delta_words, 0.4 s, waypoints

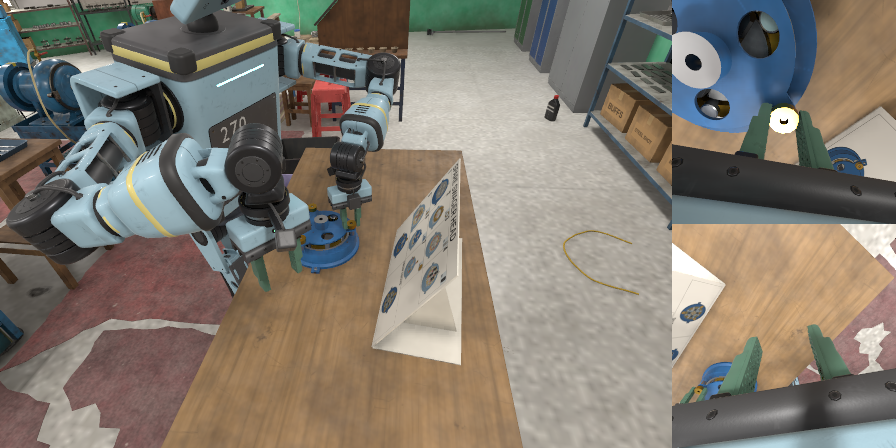R -117 430 427, 0 100 0, -78 0 -63, 50. L 1 659 841, 0 100 0, 95 0 30, 27. Base. Camera 745, -4 62 79, 100 6 0

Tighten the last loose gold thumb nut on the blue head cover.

R right 0 L down 1 tipaway 1 cw 31 close 27 B500500500
